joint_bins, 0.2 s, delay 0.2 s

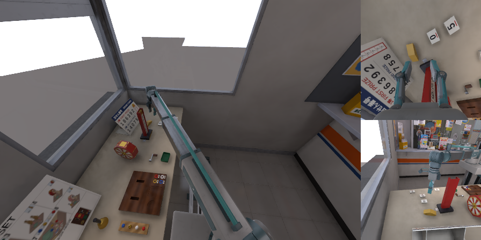R joints -32 94 226 220 4 -86 -116, 833 510 926, 8 13 -99, -52 -84 -15, 45. Torso joints 601. Camera 38 179 1597, 73 8 -68, 11 -99 0

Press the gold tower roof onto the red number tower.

127 122 141 141 134 119 119 119 128
